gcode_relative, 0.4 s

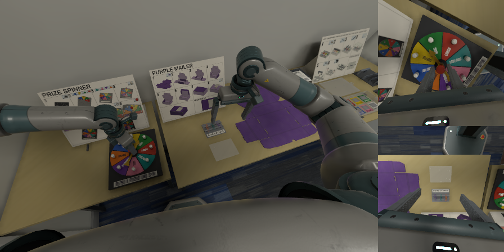R 463 -243 1019, 0 0 -100, 0 100 0, 128. L 463 220 868, 0 1 -100, -75 -66 -1, 40. Base. Camera 126 -12 1517, 55 -9 -83, -17 -99 0

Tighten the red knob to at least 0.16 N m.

T2 G91 G1 X-2.8 Y3.7 Z32.2 A-0.5 B0.2 C-0.1 S80.3
